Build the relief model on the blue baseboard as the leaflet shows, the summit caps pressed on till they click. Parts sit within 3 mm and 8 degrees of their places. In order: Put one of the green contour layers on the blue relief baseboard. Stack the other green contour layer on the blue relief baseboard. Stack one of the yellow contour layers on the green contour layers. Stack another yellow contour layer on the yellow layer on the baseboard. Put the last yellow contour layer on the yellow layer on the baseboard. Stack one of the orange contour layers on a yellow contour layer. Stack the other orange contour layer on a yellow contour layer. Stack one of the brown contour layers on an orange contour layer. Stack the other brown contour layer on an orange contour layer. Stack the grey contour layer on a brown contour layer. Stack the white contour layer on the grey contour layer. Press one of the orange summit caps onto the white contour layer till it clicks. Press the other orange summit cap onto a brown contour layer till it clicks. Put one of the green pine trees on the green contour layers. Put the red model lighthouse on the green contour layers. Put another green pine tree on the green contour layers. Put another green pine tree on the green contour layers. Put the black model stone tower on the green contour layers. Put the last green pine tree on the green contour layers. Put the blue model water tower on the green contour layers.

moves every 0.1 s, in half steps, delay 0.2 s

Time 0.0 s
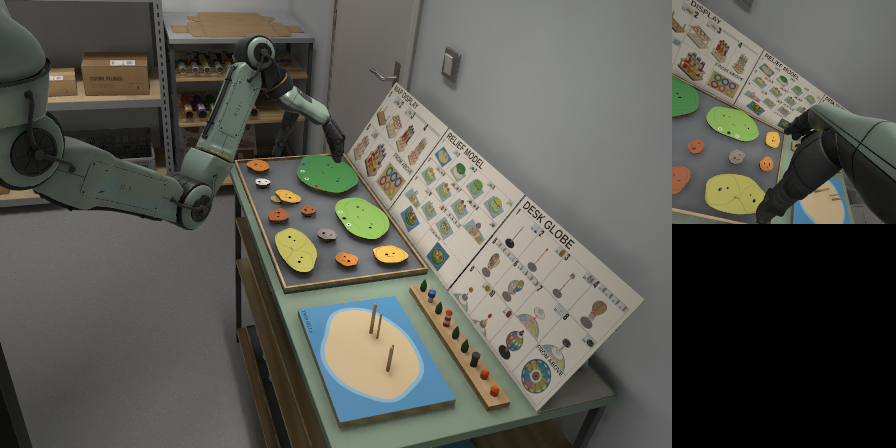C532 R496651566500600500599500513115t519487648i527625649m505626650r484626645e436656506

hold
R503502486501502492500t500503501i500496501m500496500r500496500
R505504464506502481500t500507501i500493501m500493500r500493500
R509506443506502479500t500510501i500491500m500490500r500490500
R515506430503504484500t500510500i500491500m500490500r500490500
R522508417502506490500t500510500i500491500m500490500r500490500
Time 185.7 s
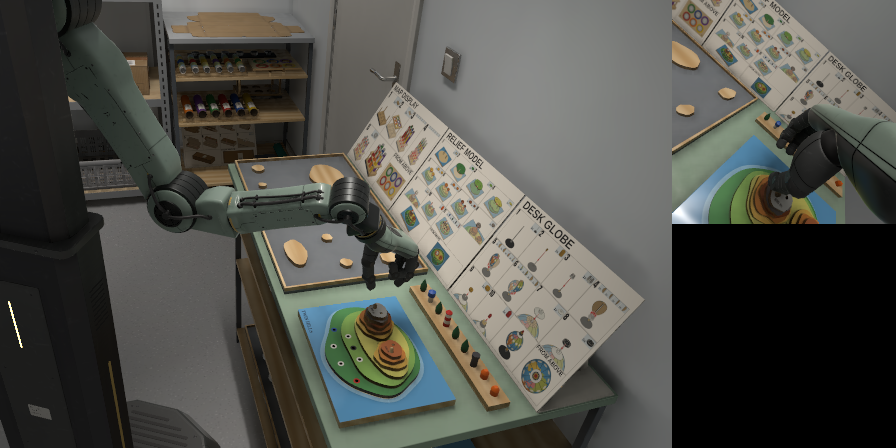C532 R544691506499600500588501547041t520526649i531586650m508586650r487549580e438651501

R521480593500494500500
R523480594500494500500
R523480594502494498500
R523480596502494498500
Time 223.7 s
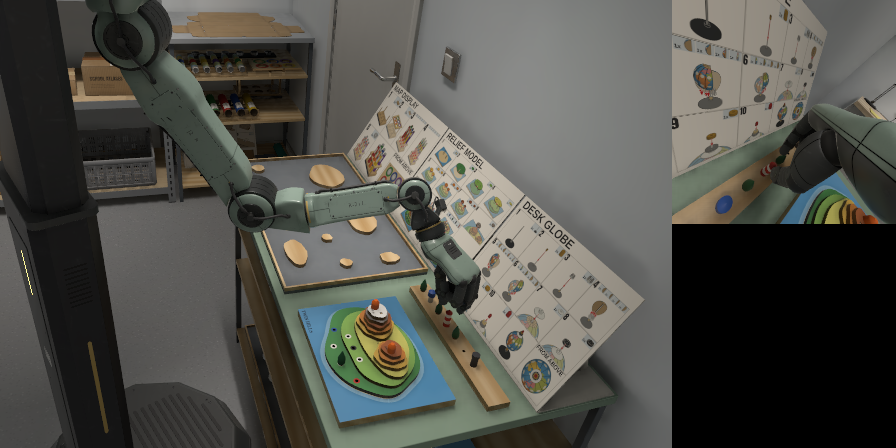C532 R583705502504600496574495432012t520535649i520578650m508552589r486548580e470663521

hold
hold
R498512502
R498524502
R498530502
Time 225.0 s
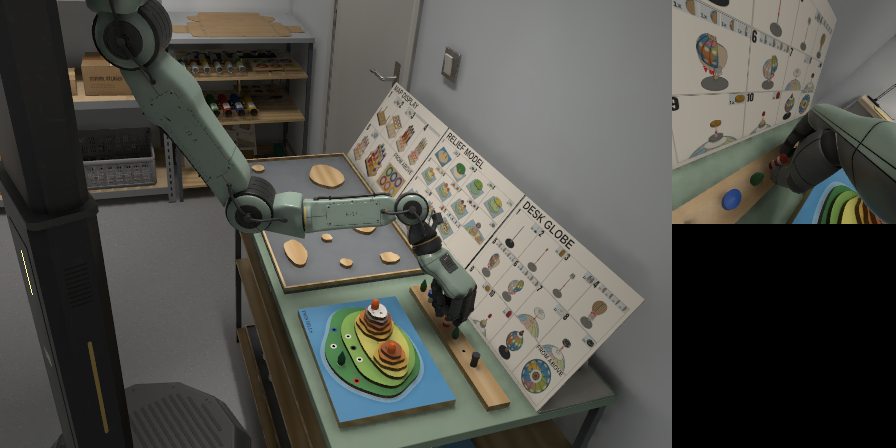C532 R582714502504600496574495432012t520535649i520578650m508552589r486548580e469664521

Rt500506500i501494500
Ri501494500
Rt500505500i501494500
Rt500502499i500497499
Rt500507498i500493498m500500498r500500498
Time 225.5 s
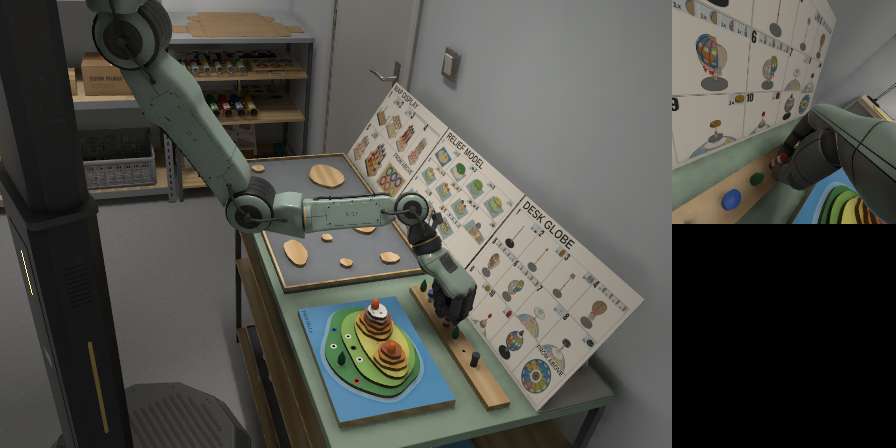C532 R582714502504600496574495432003t520540649i522572651m508552589r486548580e469664521

Rt501512496i501489496m500500496r500500496
Rt501513496i502488496
R500490502t501513496i502488496m500500496r500500496
R500472500m500500496r500500497
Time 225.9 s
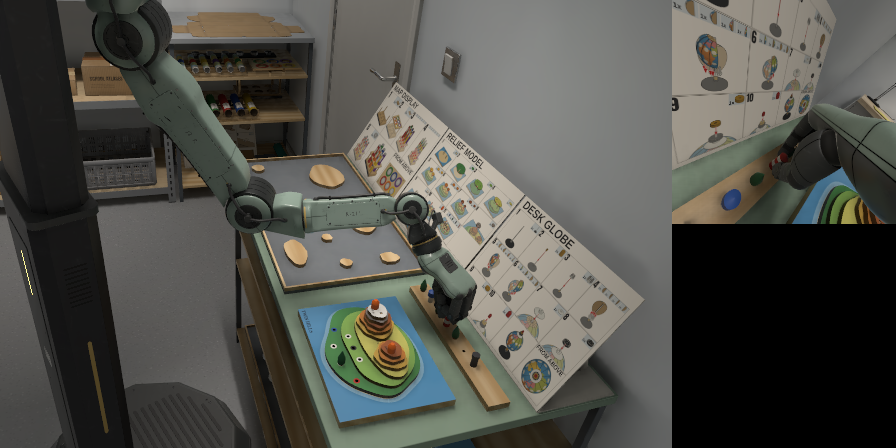C532 R582714502504600496574495432000t520542648i521570650m508552587r486548577e469664521

R491456492m500500496r500500497
R477450479m500500496r500501497
R460454464
R443462447m500500496r500501497
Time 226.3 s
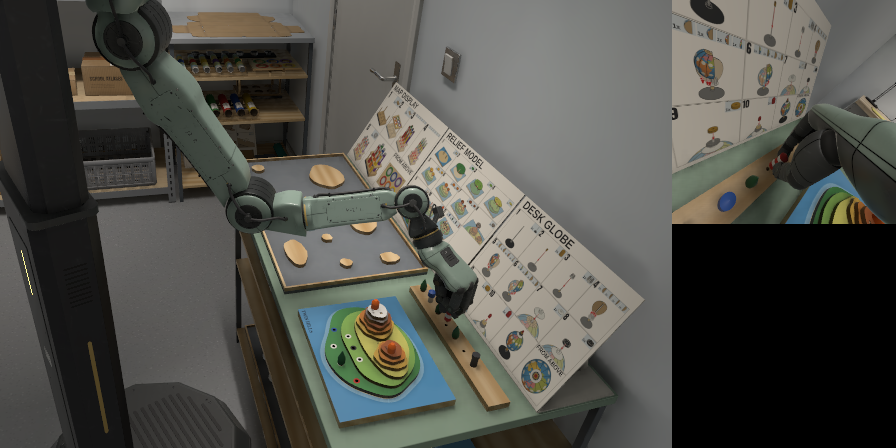C532 R581707500504600496574495432000t519542648i521570650m508552582r486548573e468665521

R429470434
R424472429t502512496m500501497r500501497
R424472429
R423472431
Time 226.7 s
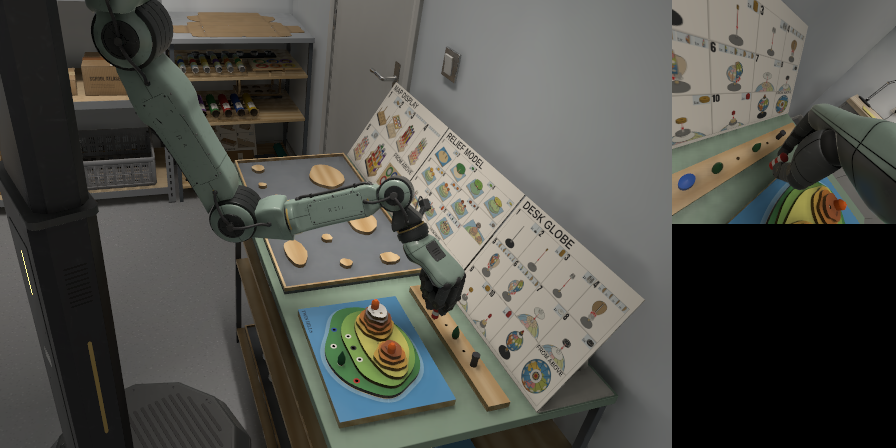C532 R568699488505600497574494433000t519542648i521570650m508553578r486550570e457670516

R422470428m500501499r500501499
R422470428
R425488431
R429516434
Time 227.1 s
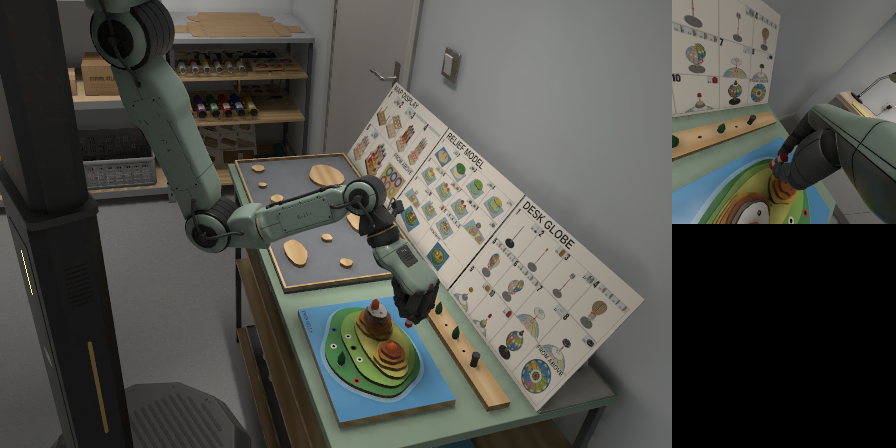C532 R551692472505600497574494433001t519542648i521570650m508554576r486551568e447674512

R438538442
R448548452
R458550462
R467542469
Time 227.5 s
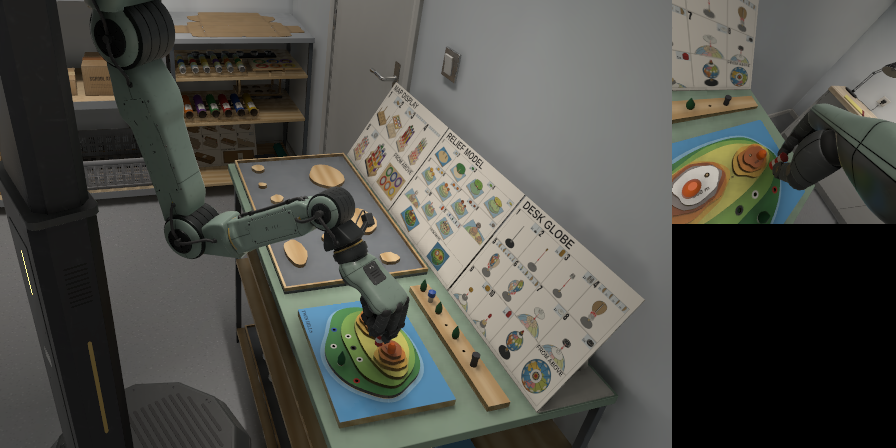C532 R536696458504600497574495433001t519542648i521570650m508554576r486551567e437677511

R479528480
R491512492
R498502500
hold
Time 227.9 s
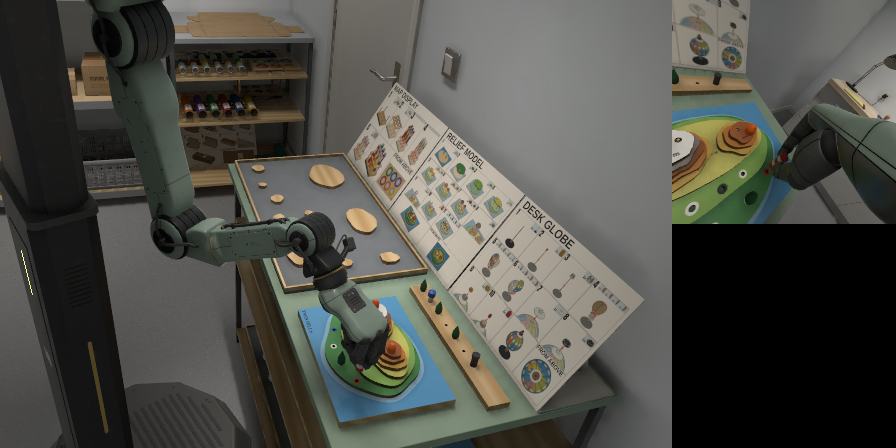C532 R530704452504600497574495433001t519542648i521570650m508554576r486551567e432678512

hold
hold
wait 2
R500504502
R500508502
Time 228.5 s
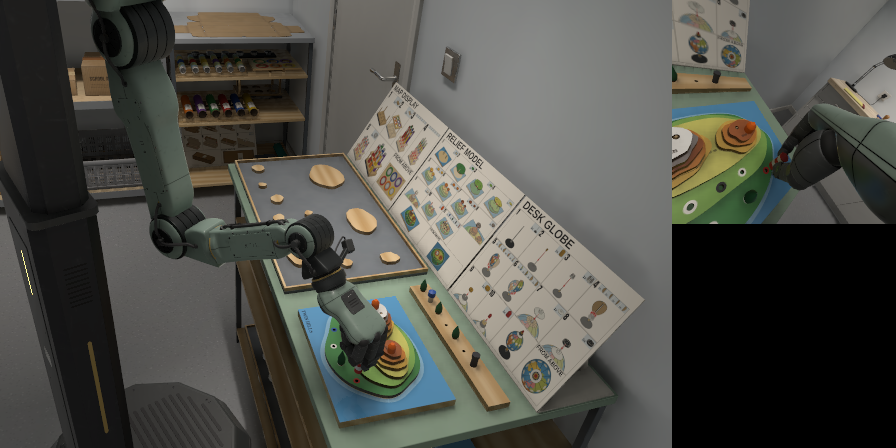C532 R530704452504600496574495432001t519542648i521570650m508554576r486551567e432678512

R500510502
R500510500
R500512500
R500512500
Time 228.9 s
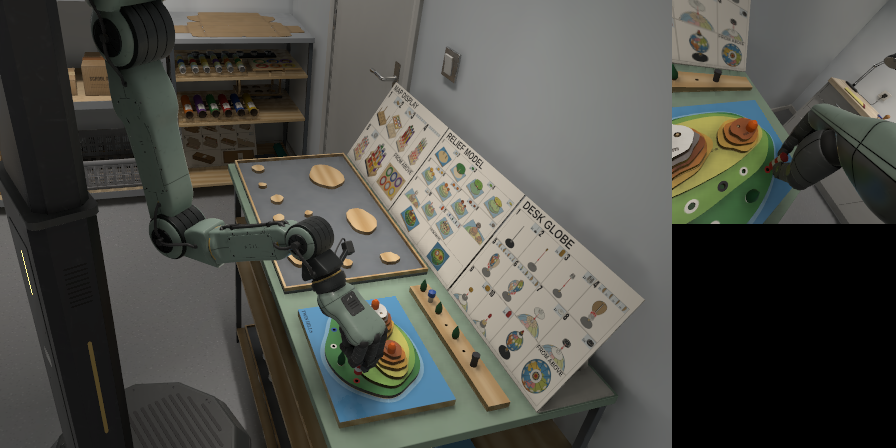C532 R530706453504600496574495432001t519542648i521570650m508554576r486551567e432678512

R500510500
R500508500
R500506500
R500506500
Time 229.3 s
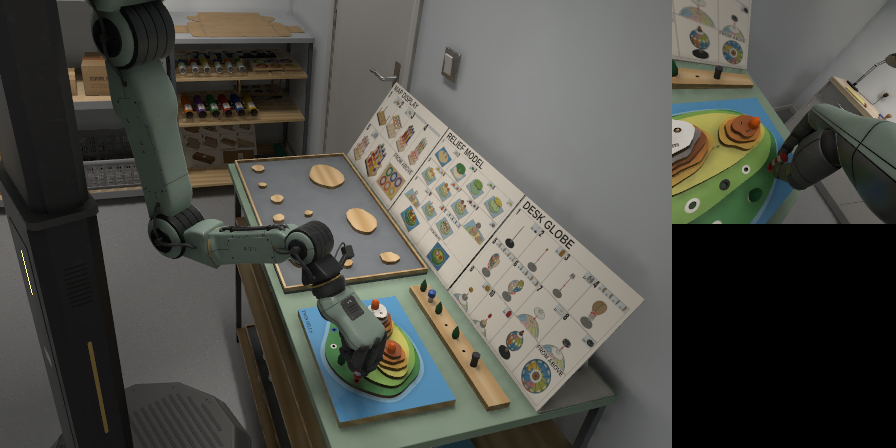C532 R530708453504600496574495432001t519542648i521570650m508554576r486551567e431678513

hold
hold
hold
hold
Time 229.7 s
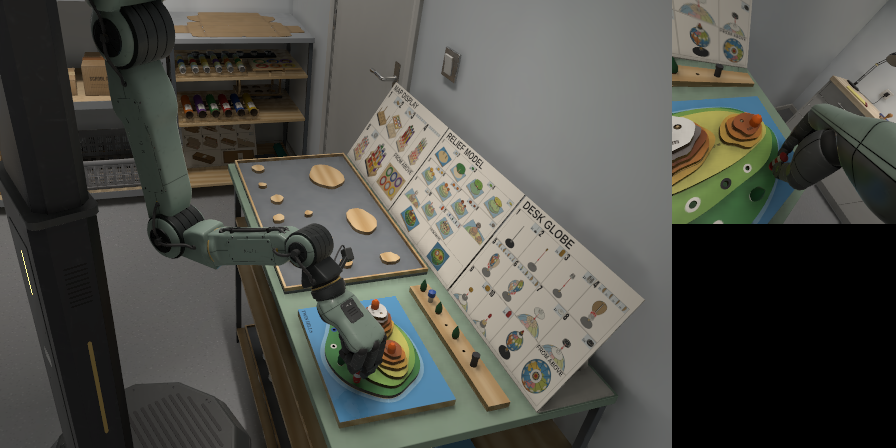C532 R530709453504600496574495432001t519542648i521570650m508554576r486551567e431678513

hold
R500502502t501506498i501494498
R500506502t500499500i500499500
Ri500501500
hold
Rt501500500i500501500
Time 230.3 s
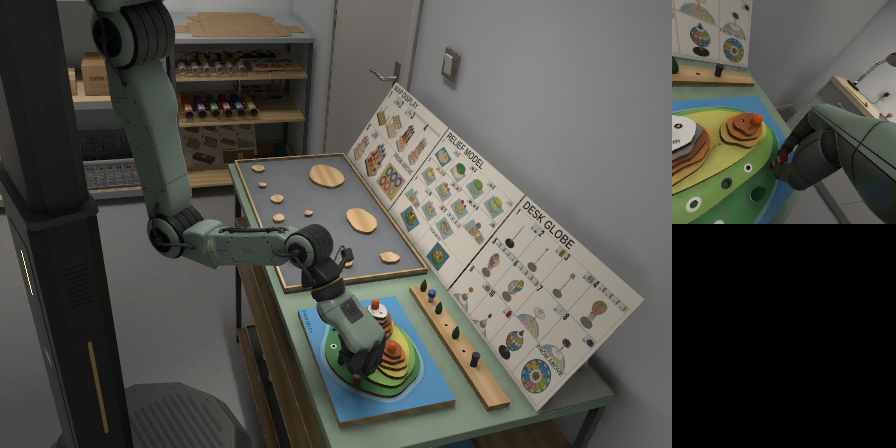C532 R530710453504600496574495432003t519540648i521571650m508554576r486551567e430678513

Rt500499500i500501500
Rt500495500i499505500m500500501r500500501
R500496500t500494500i499506500m500501504r500498506
R500478500t500496500m500498508r500499506
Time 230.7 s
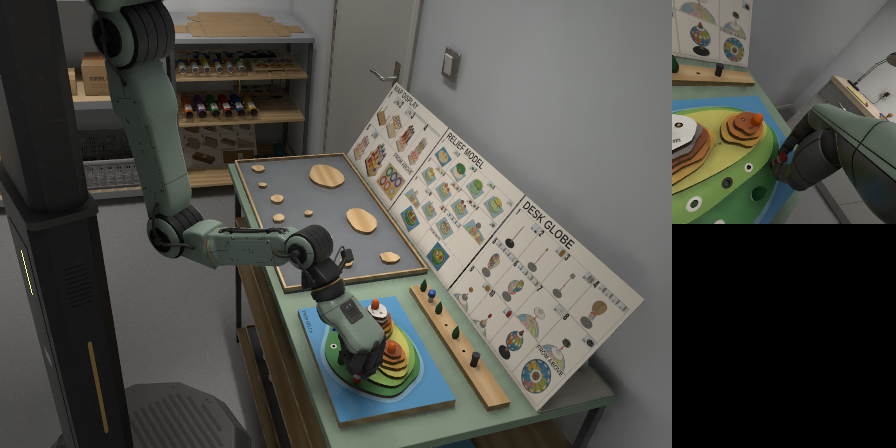C532 R530710453504600496574495432005t519539648i521572650m508554576r486551567e430678513

R504458503m500498509r500499507
R517448517500496500500r500499506
R530450536500492500500r500499505
R547458556500490500500m500500503r500499503
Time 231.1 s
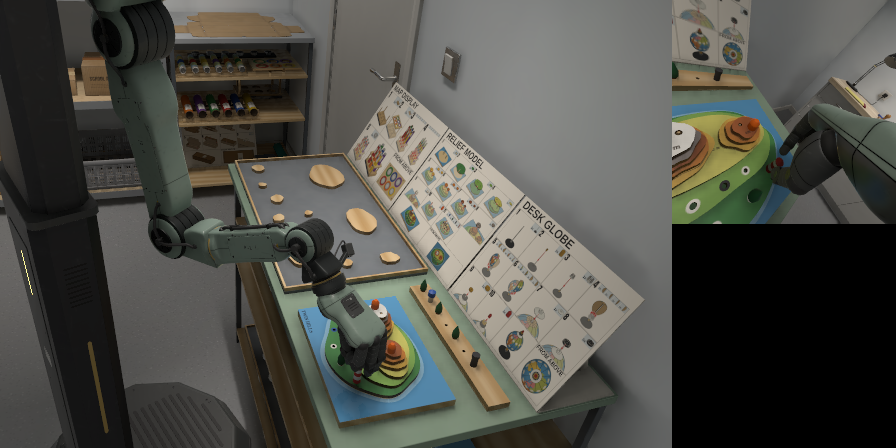C532 R531704454504600496574494433012t519535648i521578650m508552585r486550575e433678512

R560466570500488500500
R565480575500486500500m500500503
R567494578502486500500
R568504580502486500500
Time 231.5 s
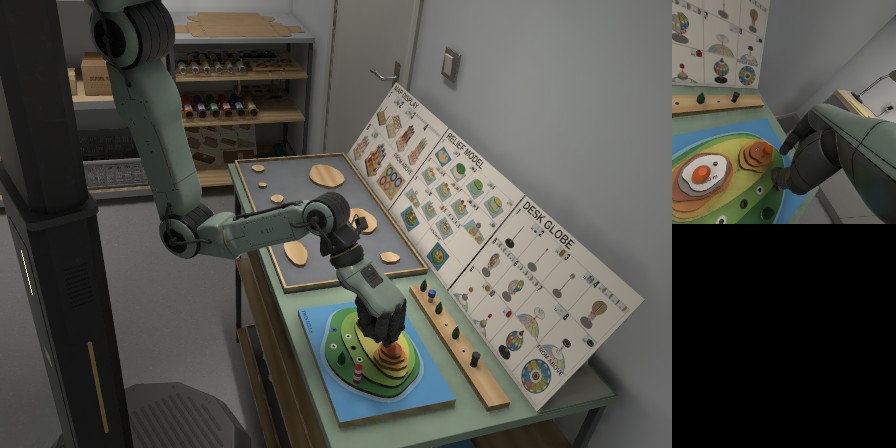C532 R542695467505600496579494439012t519534648i521578650m508552588r486548579e441676512

R566512580500486500500
R567518578500486498500
R567524578502486498500
R565526575502488498500
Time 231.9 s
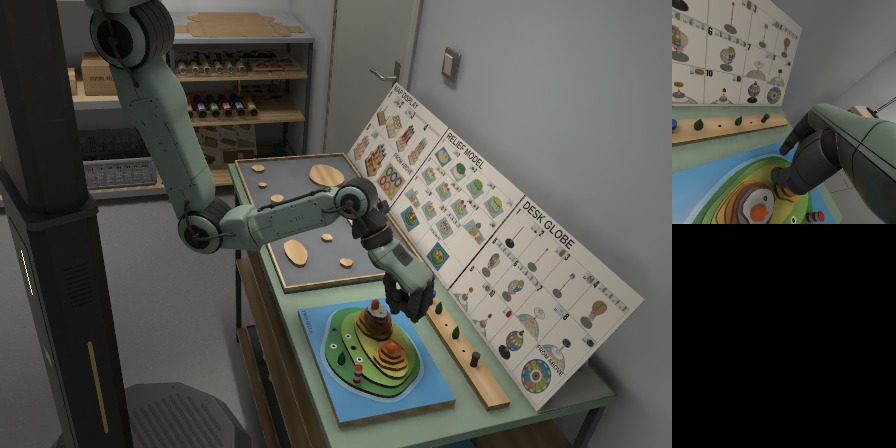C532 R557697485504600497585495448012t519534648i521578650m508552590r486548579e449673515

R564524573500488498500
R557520568500488498500
R548518558500490498500
R540516546500492498500
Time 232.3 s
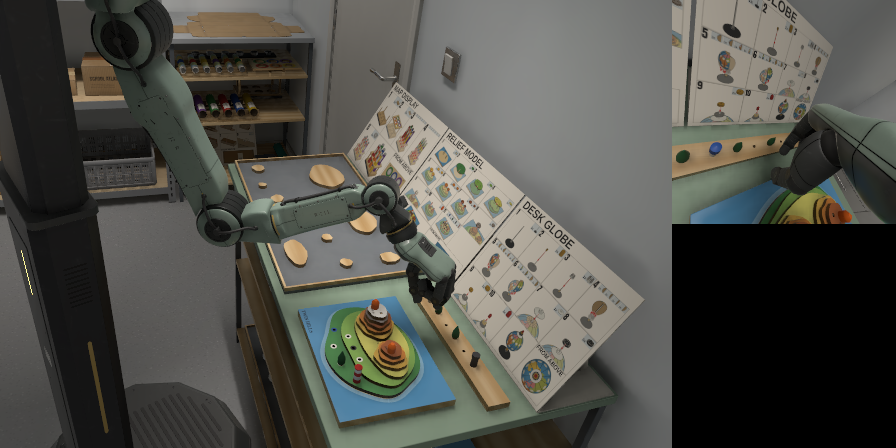C532 R571702502504600497590495456012t519534648i521578650m508552590r486548579e458670519

R530512536500494498500
R517506519
hold
hold
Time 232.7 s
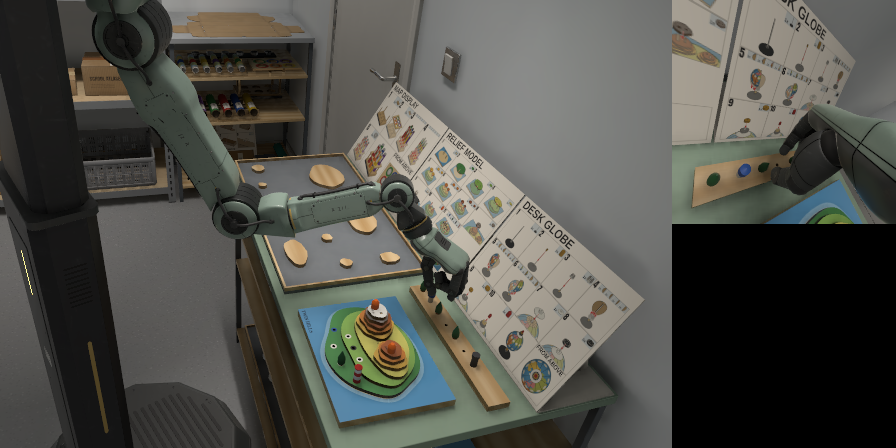C532 R579705512504600497592495461012t519534648i521578650m508552590r486548579e463668521

hold
hold
hold
hold
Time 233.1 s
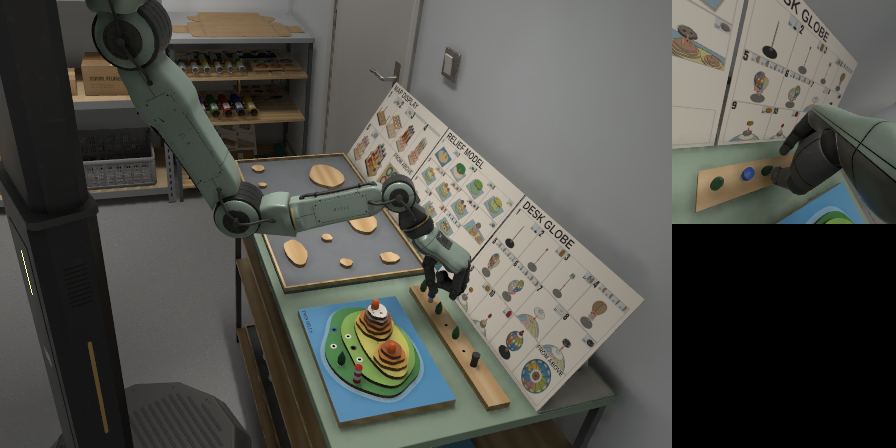C532 R580705512505600497592494461012t519534648i521578650m508552590r486548579e463668521

R498514502
R495530503
R495538503
R498538502
R500536500
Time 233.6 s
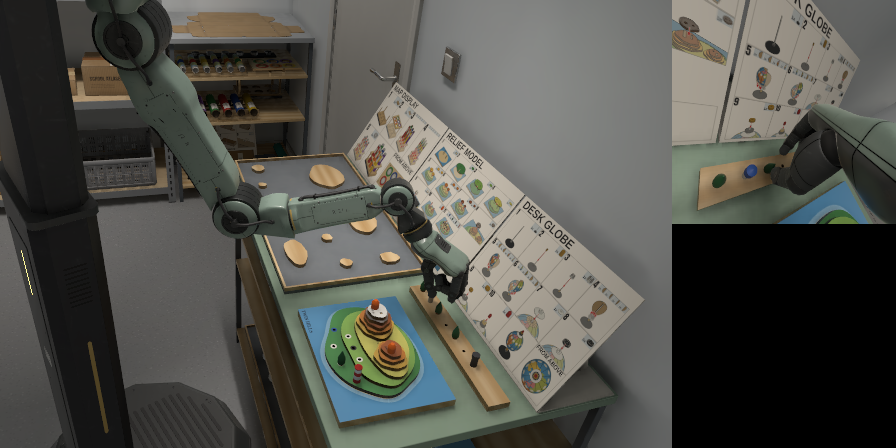C532 R579710512505600497592494461012t519534648i521578650m508552590r486548579e461668521

R500528500
R500514500
hold
hold
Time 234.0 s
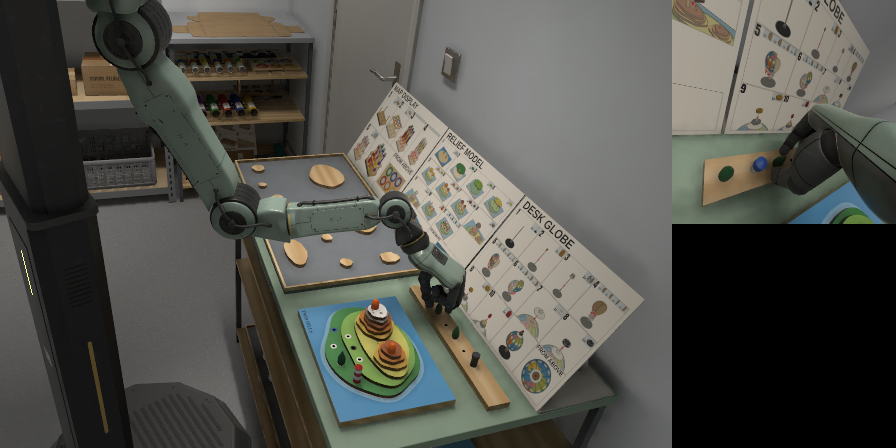C532 R579717512505600497592495461012t519534648i521578650m508552590r486548579e461669521

Rt500501500i500497500
Rt500504500i500494500
Ri501494500
Rt500504501i501494500
Rt500503501
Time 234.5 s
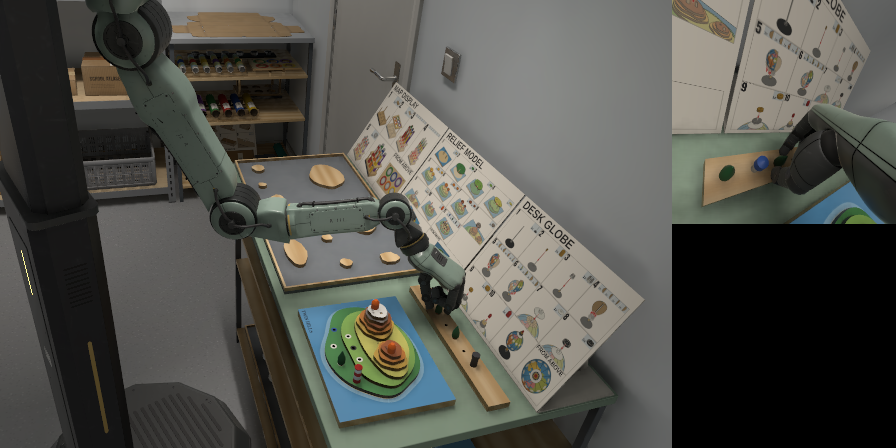C532 R579717512505600497592494461008t519537648i521574650m508552590r486548579e461669521

Rt500504500i500499500
Rt500504499i500495499
Rt501507497i502490497m500500497r500500498
R498498500t501509497i502487496m500499496r500500496
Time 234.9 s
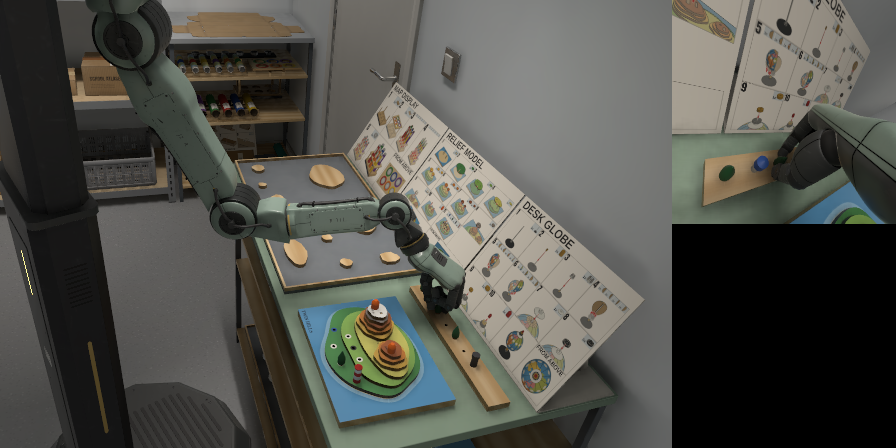C532 R579717512505600497592494461004t519539649i521572651m508552590r486548579e461669521

R498482500i502490496m500500496
R494466497t501511497i501489496m500500496r500500497
R481456490500508500500t502513496i502489496m500500496r500500497
R465452481502516500500m500500496r500501497
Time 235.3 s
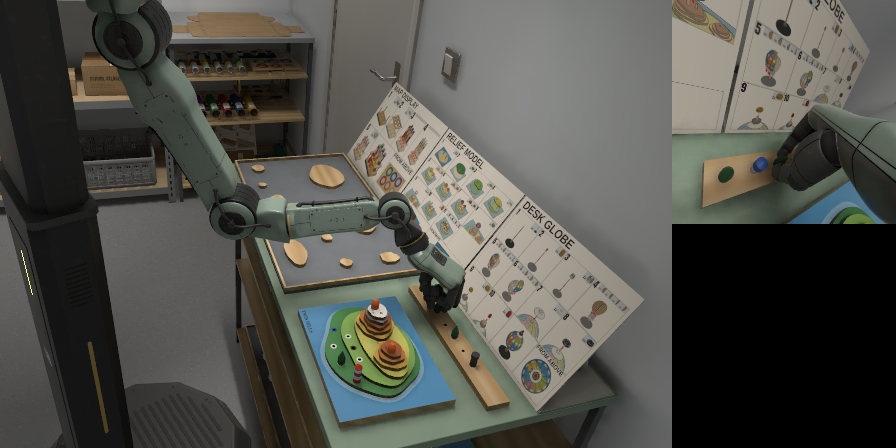C532 R579714512505600498592494461002t519539649i522569650m508552585r486548575e460669521

R449452470502524500500i502488496m500500496r500501497
R432456461500530502500m500500496r500501497
R425456457500534502500
R421454455500536502500m500501497r500501497
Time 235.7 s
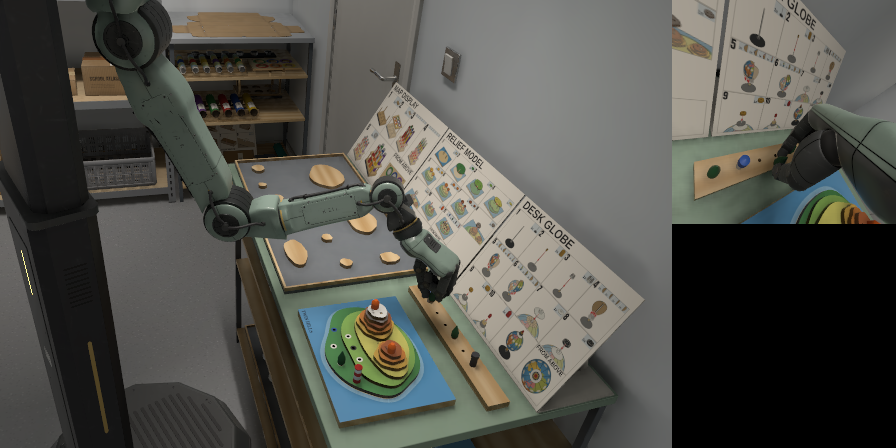C532 R569704507505600498586494449002t519540648i522569650m508552580r486549572e454672521

R419454452500536502500
R419454452499536504500
R419458454499536504500m500501499r500501499
R419470454500536502500
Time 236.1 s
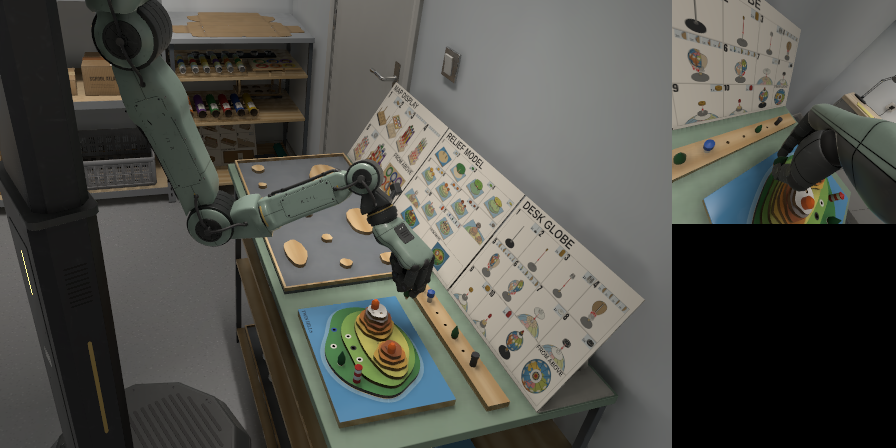C532 R552693496505600497569494428002t519540648i522569650m508553577r486550568e447675520

R425504455500534502500
R432536461499534504500
R445554467499532504500
R460558476498526502500
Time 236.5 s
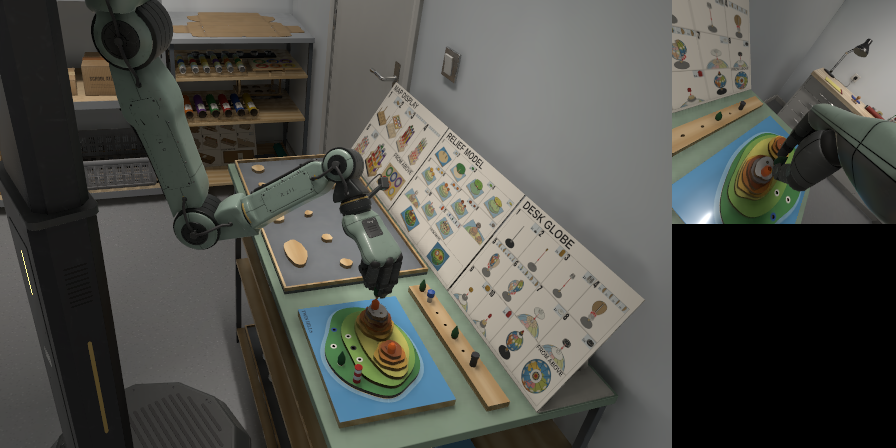C532 R535691486504600496547495412003t519540648i522569650m508554576r486551568e438677520

R470554484498518502500
R479544490500512502500
R491524494
R498506498
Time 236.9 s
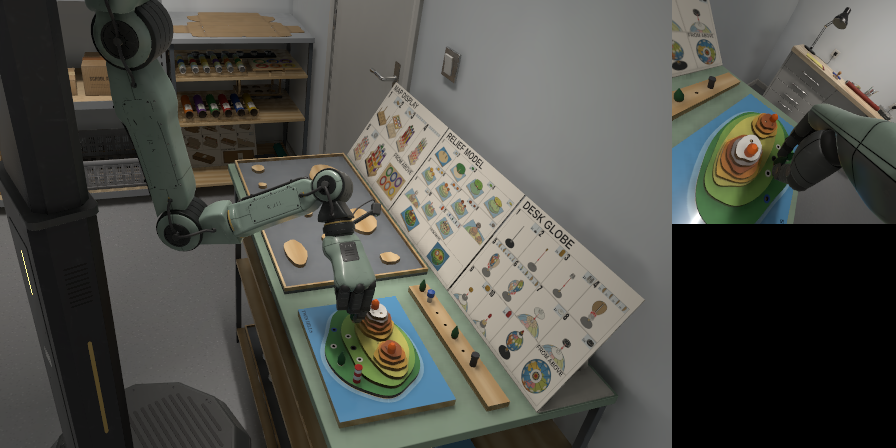C532 R526703482502600495531495405003t519540648i522569650m508554576r486551568e431678520

hold
hold
hold
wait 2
R500504500
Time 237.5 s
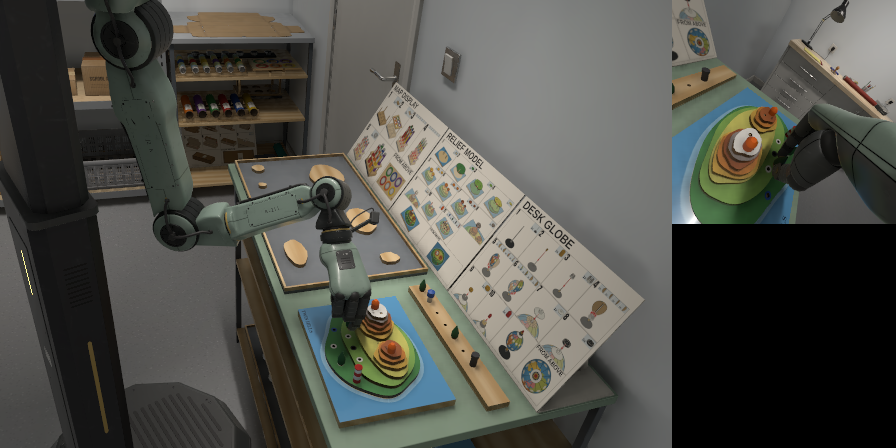C532 R526704481501600495530495405003t519540648i522569650m508554576r486551568e431678520

R500508498
R498512498
R498512500
R500512500
R502512500
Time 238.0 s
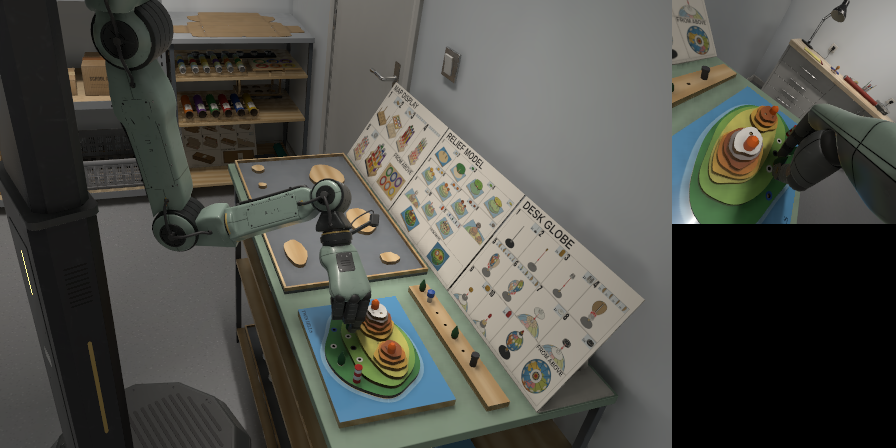C532 R525706481501600495530495405003t519540648i522569650m508554576r486551568e430678520

R500512500
R500510500
R500508500
R500508500
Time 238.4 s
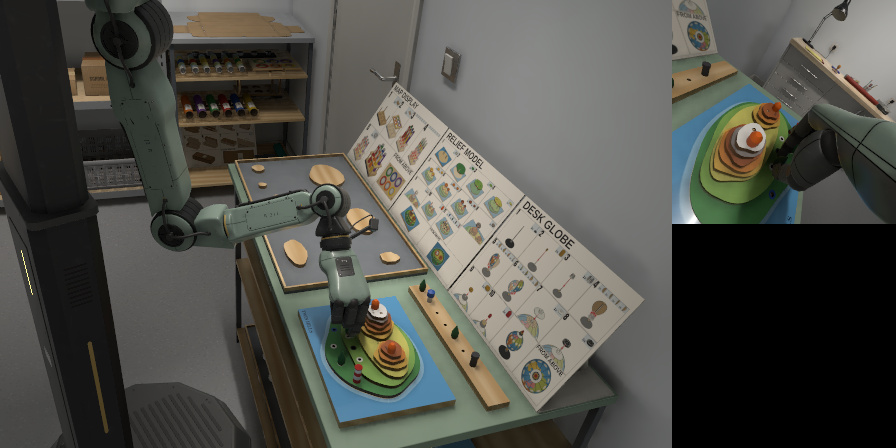C532 R525709481501600495530495405003t519540648i522569650m508554576r486551568e430679520

hold
hold
hold
hold
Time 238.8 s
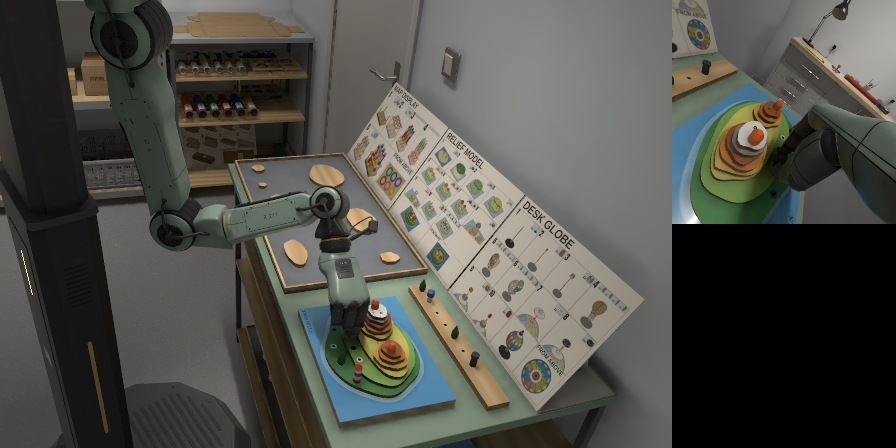C532 R526710481501600495530495405003t519540648i522569650m508554576r486551568e429679520

hold
R500492502
R500484500
R500478500
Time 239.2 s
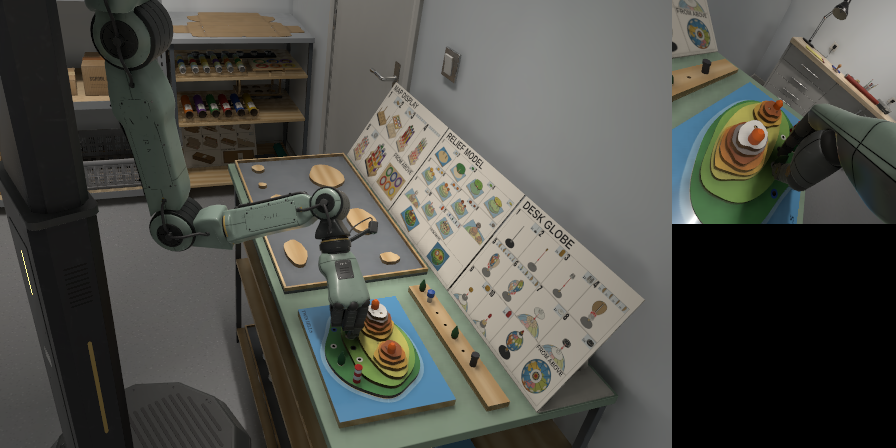C532 R525710481501600495530495405003t520540648i522569650m508554576r486551568e429679520

R500480500
R500488500
R500496500
hold
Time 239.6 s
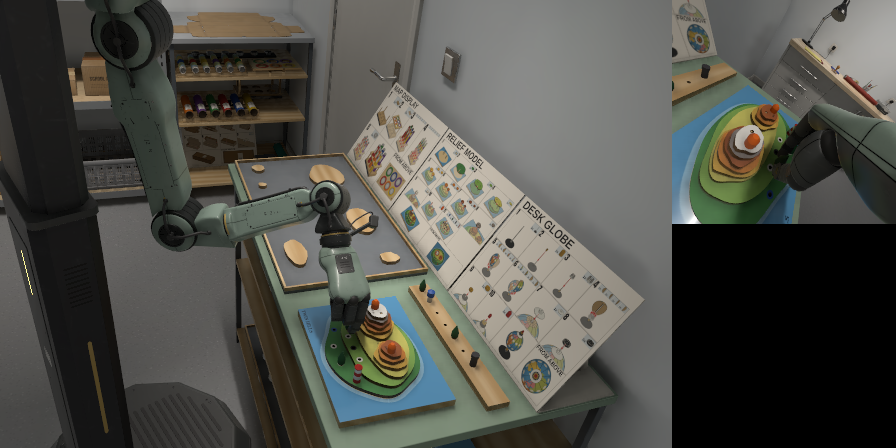C532 R526706481502600495530495405002t520540648i522569650m508554576r486551568e431678520

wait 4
R500504500
R502508498
R502510498
R500510500
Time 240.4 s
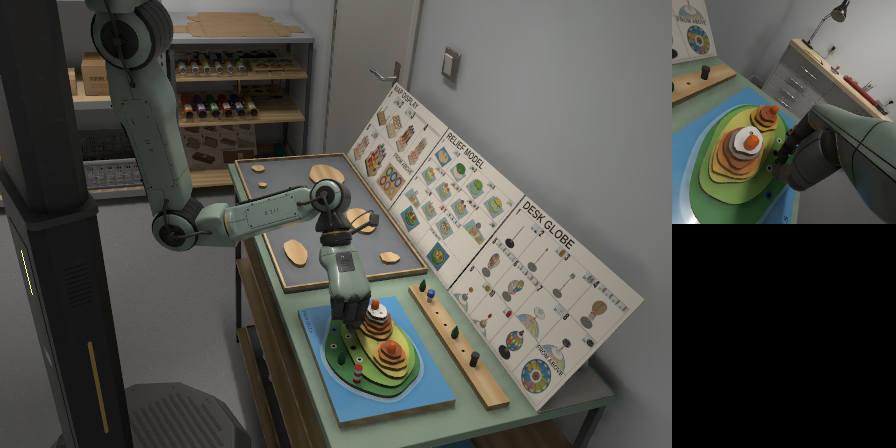C532 R526706481501600495530495405003t520540648i522569650m508554576r486551568e431678520

R498512500
R500512500
R500510500
R500508500
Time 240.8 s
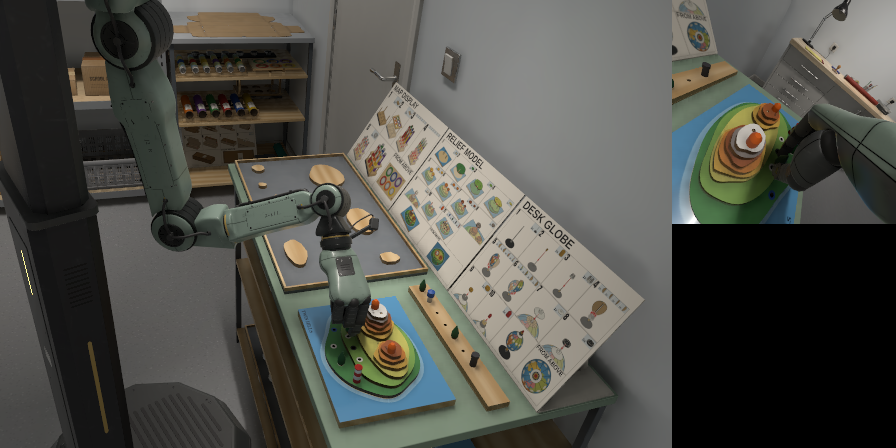C532 R526709481501600495530495405003t520540648i522569650m508554576r486551568e430679520

R500508500
R500506500
hold
R500506500
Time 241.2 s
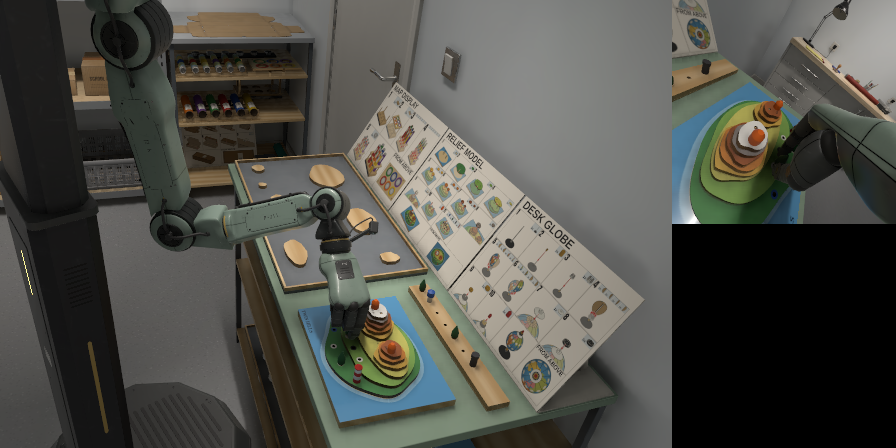C532 R526710481502600495530495405003t519540648i522569650m508554576r486551568e429679520

hold
hold
hold
R500496500
